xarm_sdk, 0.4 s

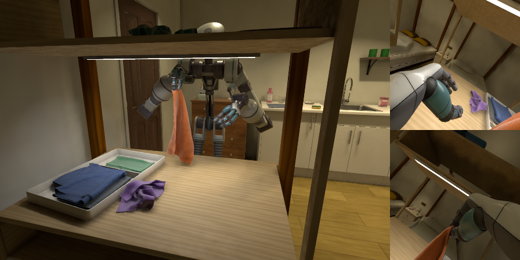R 702 -36 1282, 69 10 -72, 70 15 70, 0, tips 20 46 154, 31 62 155, 6 61 155. L 672 192 1102, 50 -70 -51, -81 -58 0, 45, tips 22 -25 153, 30 -90 154, 5 -90 154. Base. Camera 1846 365 1383, -93 -25 -27, -25 97 0
right.set_servo_cartesian([702.4, -36.2, 1282.1, 135.8, 2.1, 100.3])
right.set_gripper_position(0)
right.move_thumb(20.3, 45.9, 153.8)
right.move_index(30.8, 62.1, 154.8)
right.move_middle(5.8, 60.8, 154.7)
left.set_servo_cartesian([672.1, 191.8, 1102.1, 179.8, -59.5, -54.3])
left.set_gripper_position(319)
left.move_thumb(21.6, -25.2, 152.8)
left.move_index(29.7, -90.2, 154.2)
left.move_middle(5.3, -90.3, 154.1)
base.move(0.0, 0.0, 0.0)

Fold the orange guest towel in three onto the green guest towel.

right.set_servo_cartesian([736.9, -5.2, 1297.9, 131.0, 7.0, 113.9])
right.set_gripper_position(2)
right.move_thumb(24.9, 81.2, 138.6)
right.move_index(28.0, 38.7, 143.5)
right.move_middle(6.9, 49.9, 148.4)
left.set_servo_cartesian([677.8, 195.6, 1108.1, 179.9, -64.5, -56.3])
left.move_thumb(21.6, -25.4, 153.4)
left.move_index(29.7, -89.9, 154.3)
left.move_middle(5.3, -90.9, 154.2)
base.move(0.1, 0.0, 0.0)
